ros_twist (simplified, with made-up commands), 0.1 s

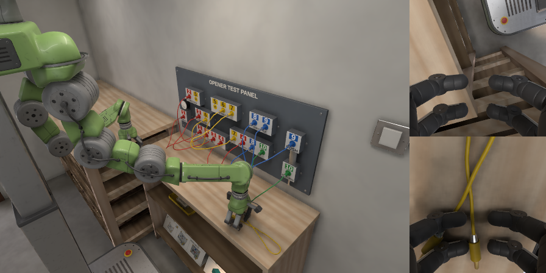R 458 -465 -2, -1 0 -100, -98 -20 1, 21, tips 19 -19 130, 18 18 131, -18 18 131, -18 -18 131. L 341 196 81, 0 0 -100, -94 34 0, 20, tips 19 18 131, 18 -18 131, -18 -18 131, -18 18 130. Base. Camera -51 -914 805, 54 67 -51, 76 -65 -6

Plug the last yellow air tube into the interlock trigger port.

right_twist: {linear: {x: 0.000, y: 0.000, z: 0.000}, angular: {x: 0.00, y: 0.00, z: 0.00}}
right_gripper: {position: 0.021}
right_thumb: {thumb_x: 0.000, thumb_y: 0.000, thumb_z: 0.000}
right_index: {index_x: 0.000, index_y: 0.000, index_z: 0.000}
right_middle: {middle_x: 0.000, middle_y: 0.000, middle_z: 0.000}
right_ring: {ring_x: 0.000, ring_y: 0.000, ring_z: 0.000}
left_twist: {linear: {x: 0.000, y: 0.000, z: 0.000}, angular: {x: 0.00, y: 0.00, z: 0.00}}
left_gripper: {position: 0.020}
left_thumb: {thumb_x: 0.000, thumb_y: 0.000, thumb_z: 0.000}
left_index: {index_x: 0.000, index_y: 0.000, index_z: 0.000}
left_middle: {middle_x: 0.000, middle_y: 0.000, middle_z: 0.000}
left_ring: {ring_x: 0.000, ring_y: 0.000, ring_z: 0.000}
cmd_vel: {linear: {x: 0.000, y: 0.000}, angular: {z: 0.00}}
